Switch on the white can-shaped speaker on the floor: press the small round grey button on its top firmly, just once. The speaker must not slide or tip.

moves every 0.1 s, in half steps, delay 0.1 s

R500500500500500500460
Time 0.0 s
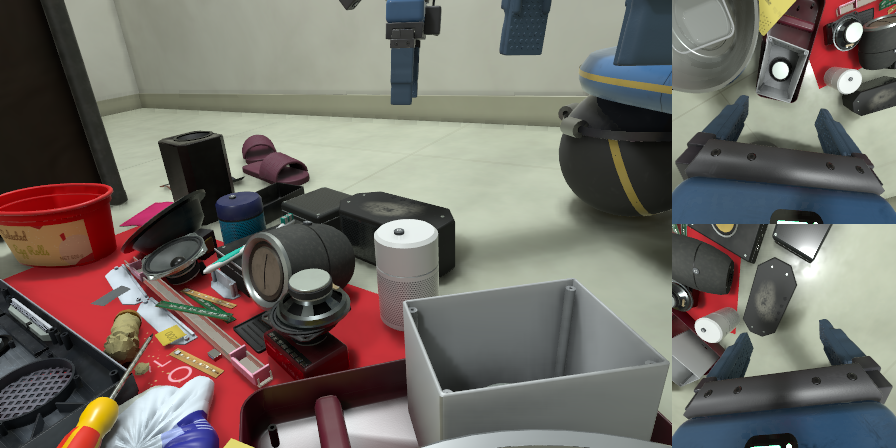C524 R522529419492600495523507597094e606476432 L534509319490599499479498598094e615476325

R500502494499498503460
R501504485499494509460
R502510471499488515500
R501516457500482522460
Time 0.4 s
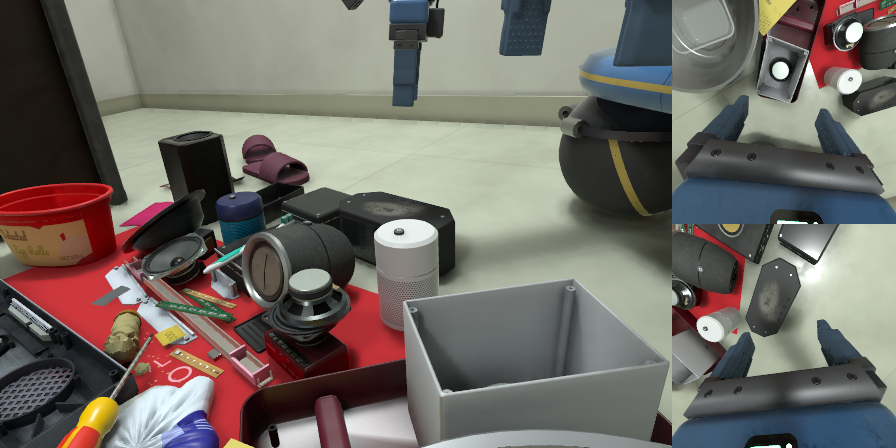C524 R522529416487599494519508598081e608477431 L534509319490599499479498598094e615476325

R502520448499480526460
R503520445498480529460
R503518445498480529460
R502518444498478529469
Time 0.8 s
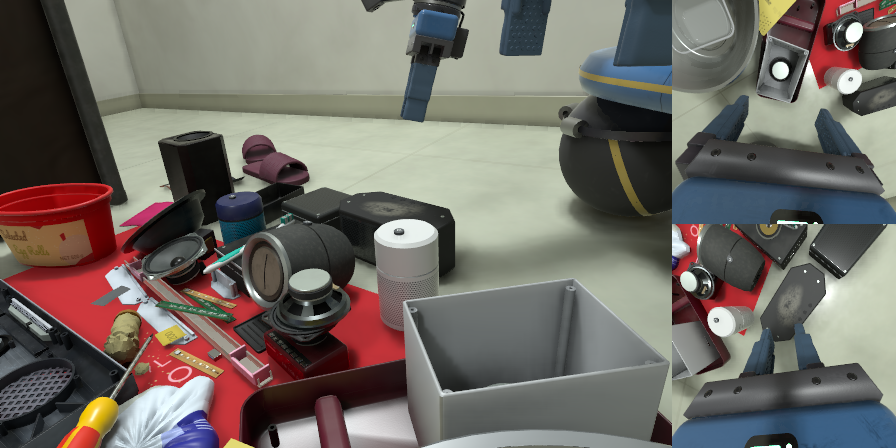C524 R523534405470595490503511599024e616478432 L534509319490599499479498598094e615476325

R502518444498478529500
R503518445498480529500
R503518445498480529500
R504518443497478527500
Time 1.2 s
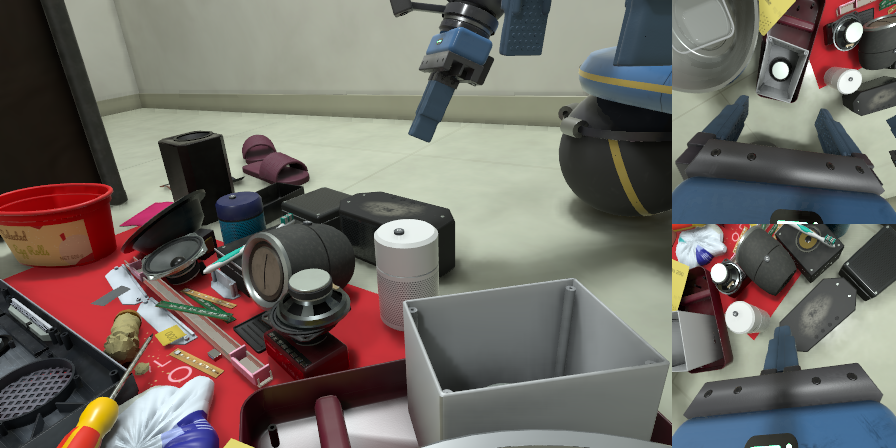C524 R523538391450585482482510598000e624478434 L534509319490599499479498598094e615476325

R504518443499478526500
R505516445498478529500
R505516445498478529500
R505516445498480529500
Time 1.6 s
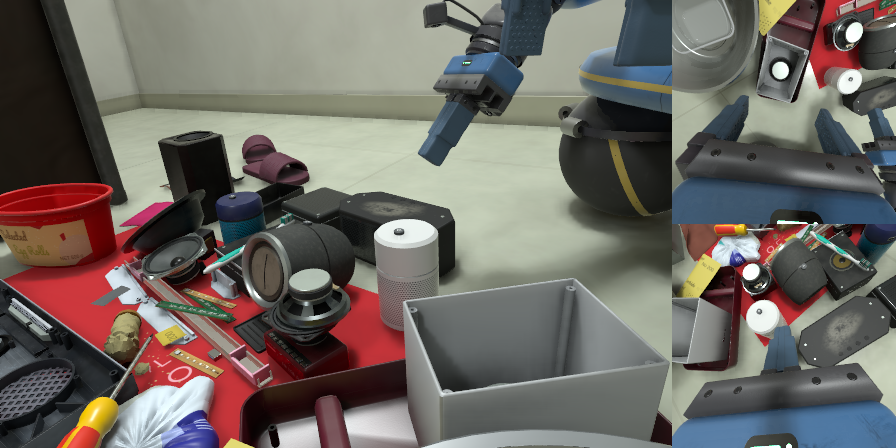C524 R524542379437573472465505593000e626478436 L534509319490599499479498598094e615476325

R503512452498484522500
R503508467499488515500
R502504482499492509500
R503504490500494504500
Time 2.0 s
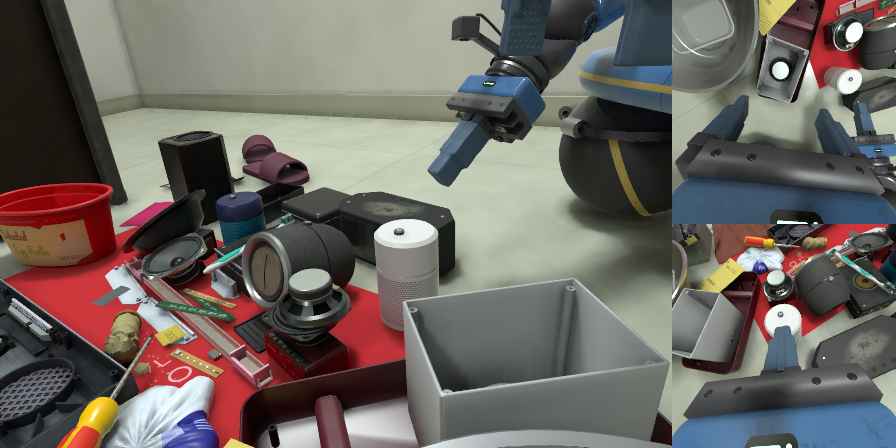C524 R525544371432565466456500590000e625478435 L534509319490599499479498598094e615476325

R502502493499498503500
hold
hold
hold
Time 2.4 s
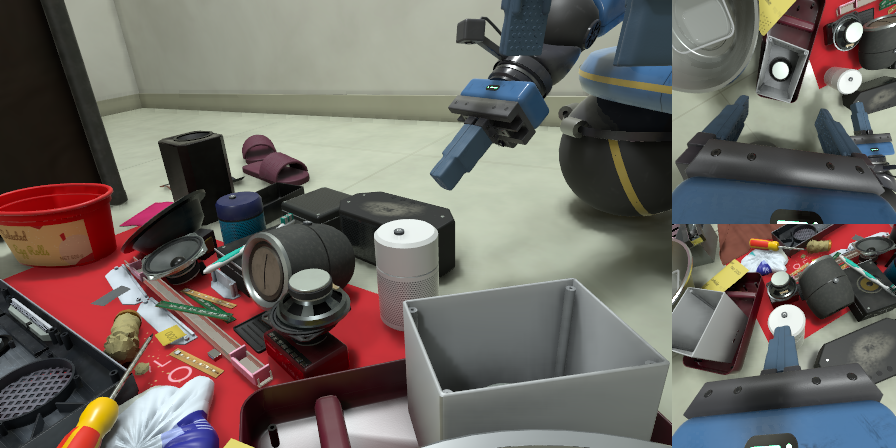C524 R525545370431563465455500589000e625478435 L534509319490599499479498598094e615476325

hold
R484502491
R466504483
R456506478
R452510475
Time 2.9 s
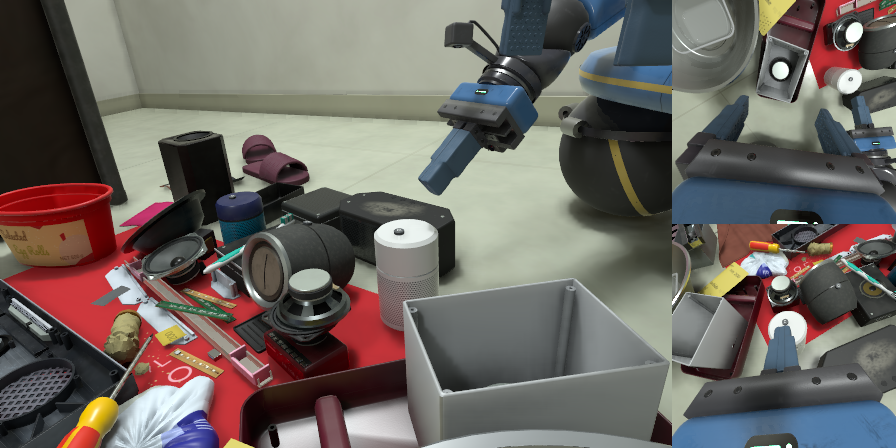C524 R519546367431563465455500589000e619478431 L534509319490599499479498598094e615476325

R453510477
R461512481
R476520488
R489524493
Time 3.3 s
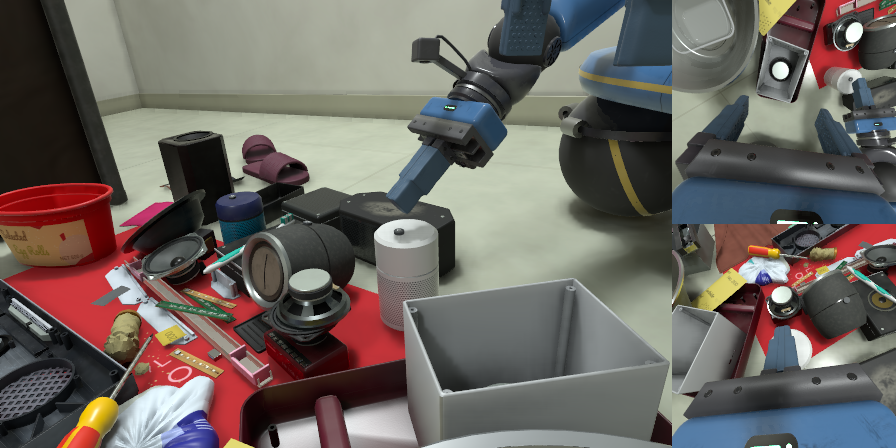C524 R510549363431563465455500589000e610477424 L534509319490599499479498598094e615476325

R497526499
R500524500
R500516500500498500500
hold
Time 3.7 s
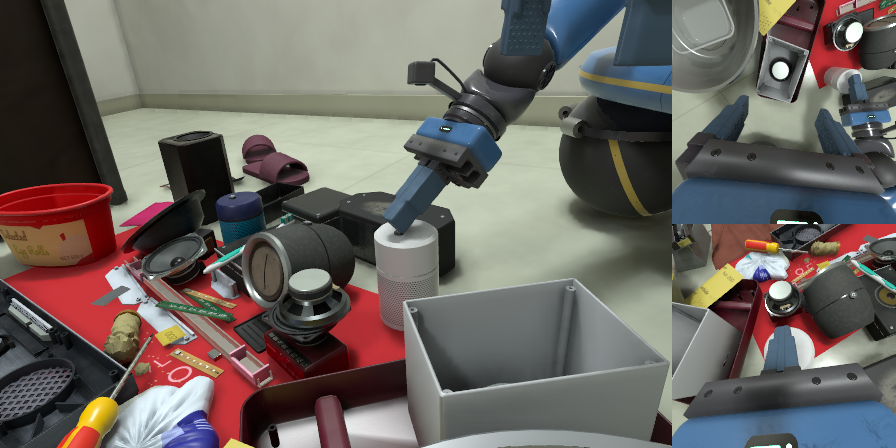C524 R509553363431563464454500589000e607476423 L534509319490599499479498598094e615476325

hold
hold
hold
R503492501
R505476502502500499540
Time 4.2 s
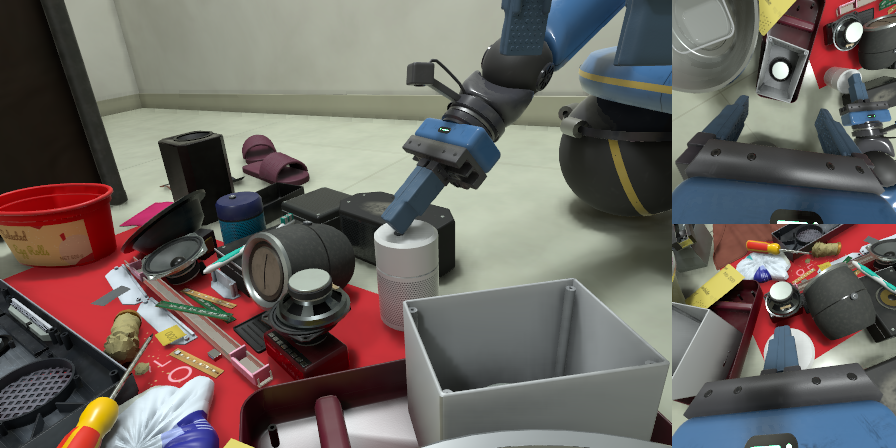C524 R510553363431563464454500589000e607476423 L534509319490599499479498598094e615476325

R510454505500500500540
R519440510500500500540 L500498500
R537436520500500500540
R555438528500500500540
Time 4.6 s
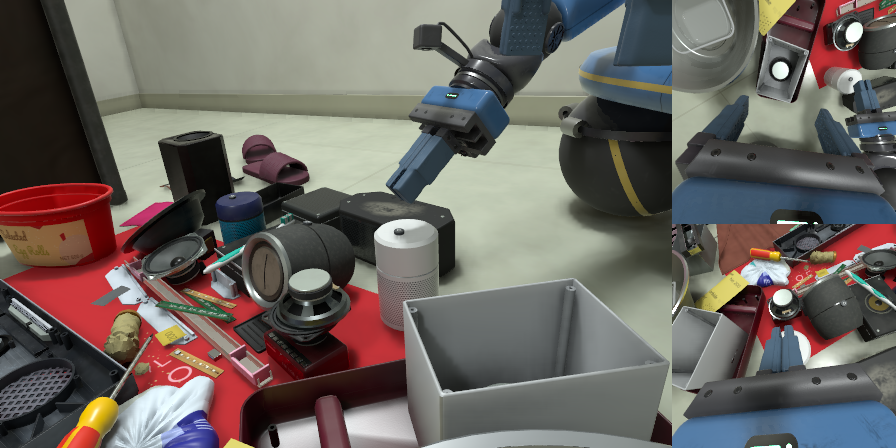C524 R513543364431563464454500589012e613477427 L534509319490599499479498598094e615476325

R566446535500500500540
R569456536500500500540
R556470530500500500540
R537482520499500503532
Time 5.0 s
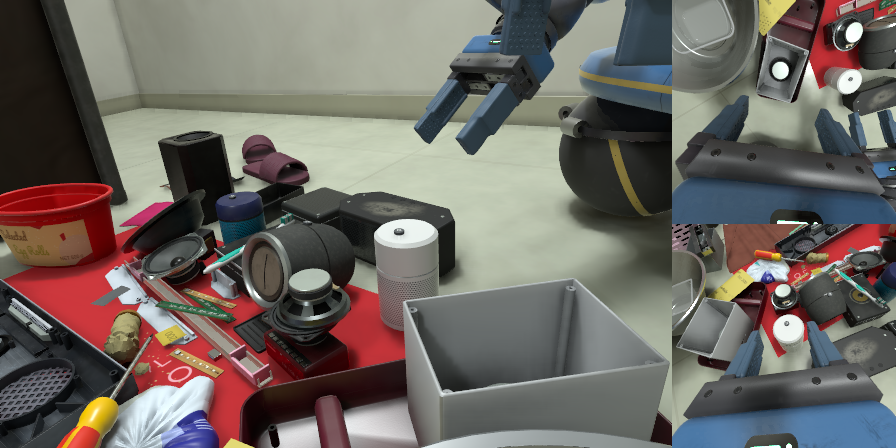C524 R528531372431564464454500589077e631477440 L534509319490599499479498598094e615476325

R518492508
R505498502500500500500
hold
hold
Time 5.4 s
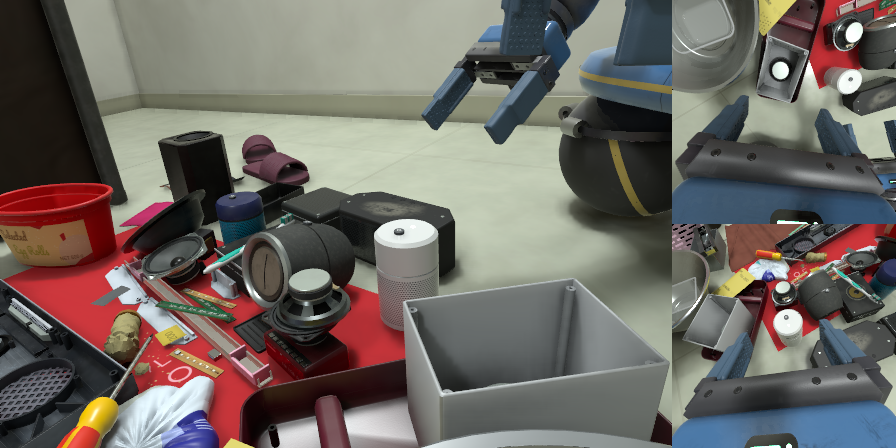C524 R531530373431563464454500589094e633477442 L534509319490599499479498598094e615476325

hold
hold
hold
hold
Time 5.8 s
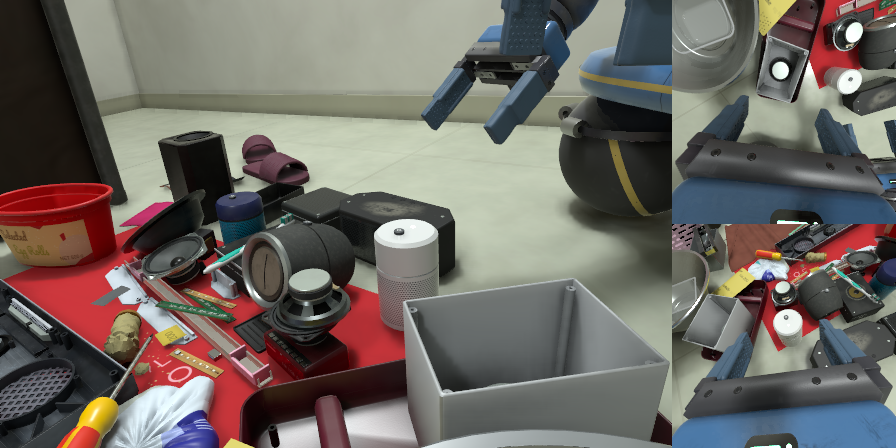C524 R531530374431563464454500589094e633477442 L534509319490599499479498598094e615476325

hold
hold
hold
hold
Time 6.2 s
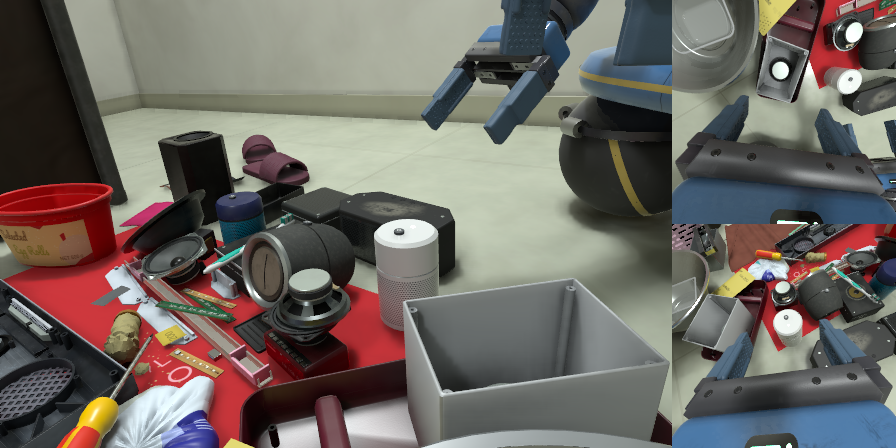C524 R531530374431563464454500589094e633477442 L534509319490599499479498598094e615476325

done
